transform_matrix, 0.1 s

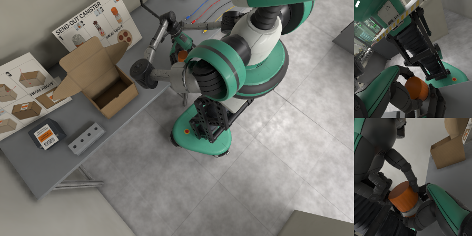R 295 7 929, -92 7 -38, 6 100 3, 51, tips 17 12 124, 21 77 126, 4 79 125, -12 79 121, -28 74 108. L 300 4 987, -1 -1 -100, 96 28 -1, 54, tips 15 -12 124, 24 -82 125, 6 -80 125, -10 -43 56, -22 -42 51. Base. Camera -124 526 1846, 21 -25 -94, -72 -69 2
right matrix: -0.382 0.063 -0.922 0.295 -0.007 0.997 0.071 0.007 0.924 0.033 -0.381 0.929; gripper: 0.051; thumb: 0.017 0.012 0.124; index: 0.021 0.077 0.126; middle: 0.004 0.079 0.125; ring: -0.012 0.079 0.121; little: -0.028 0.074 0.108
left matrix: -0.275 0.961 -0.006 0.300 0.961 0.275 -0.012 0.004 -0.010 -0.009 -1.000 0.987; gripper: 0.054; thumb: 0.015 -0.012 0.124; index: 0.024 -0.082 0.125; middle: 0.006 -0.080 0.125; ring: -0.010 -0.043 0.056; little: -0.022 -0.042 0.051
base: 0.000 0.000 0.000

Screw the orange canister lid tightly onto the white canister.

right matrix: -0.381 0.062 -0.922 0.295 -0.009 0.997 0.071 0.006 0.924 0.035 -0.380 0.929; gripper: 0.037; thumb: 0.017 0.047 0.116; index: 0.021 0.061 0.123; middle: 0.005 0.064 0.121; ring: -0.013 0.074 0.121; little: -0.028 0.073 0.109
left matrix: 0.122 0.992 -0.002 0.300 0.992 -0.122 -0.006 0.004 -0.006 -0.002 -1.000 0.988; gripper: 0.039; thumb: 0.018 -0.047 0.116; index: 0.023 -0.062 0.122; middle: 0.006 -0.063 0.120; ring: -0.010 -0.044 0.055
